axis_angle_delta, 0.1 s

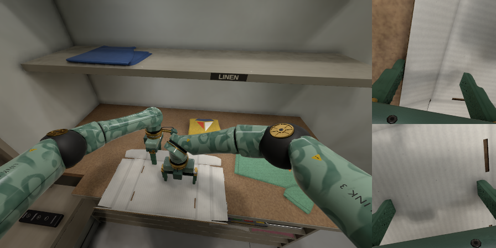R 459 65 15, 0 0 -100, -1 -100 0, 109. L 561 188 27, -13 1 -99, -99 1 13, 73. Base. Head 6 40. Camera 151 8 583, 76 7 -65, 10 -100 0

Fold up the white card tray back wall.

right position: 0.0 -0.1 -0.5; rotation: -0.82 -0.26 -0.50 0.5; gripper: 10.9
left position: -0.1 0.0 0.6; rotation: -0.41 0.91 0.02 0.4; gripper: 7.0
base: 0.0 0.0 0.0
